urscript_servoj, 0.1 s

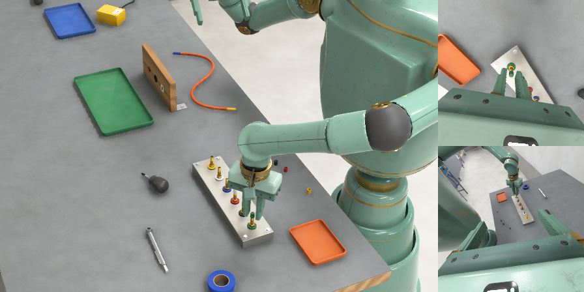R joints 9 49 49 128 -103 128 -73, 304 -328 343, 32 82 -48, 94 -35 2, 110. L joints 104 12 -121 86 -99 73 -101, 488 51 72, 0 0 -100, 50 -86 0, 19. Torso joints 353. Camera 1263 975 1238, -46 -63 -63, -81 58 1
servoj([0.1579, 0.8571, 0.8529, 2.2267, -1.7968, 2.2372, -1.2657]) # right
rq_move(0) # right
servoj([1.8156, 0.2072, -2.1036, 1.4931, -1.7295, 1.2757, -1.7679]) # left
rq_move(211) # left
set_torso([0.353])

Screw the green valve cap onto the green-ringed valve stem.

servoj([1.8005, 0.2151, -2.0827, 1.4917, -1.7554, 1.2945, -1.2832]) # left
